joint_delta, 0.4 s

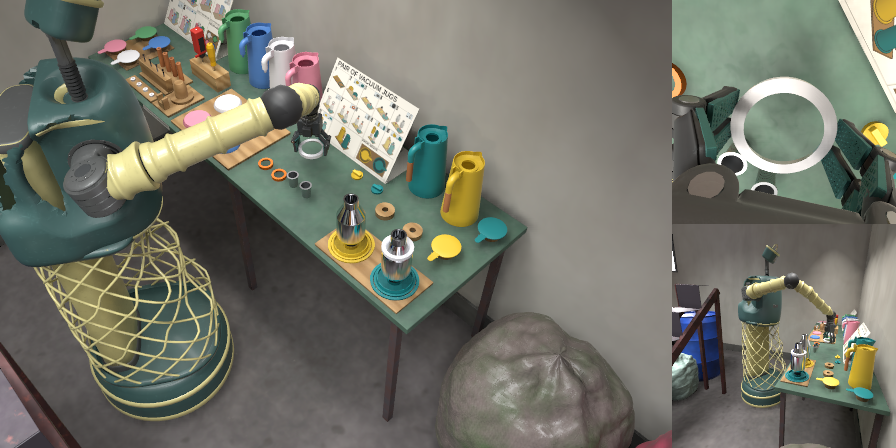R joints 106 -5 52 85 -68 -53 11, 698 238 101, 2 1 -100, 92 -40 1, 95. Torso joints 698. Base. Camera 471 -1505 1665, 12 65 -75, 98 -19 -1

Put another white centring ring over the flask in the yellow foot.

R550592492577507493463490 B500500500
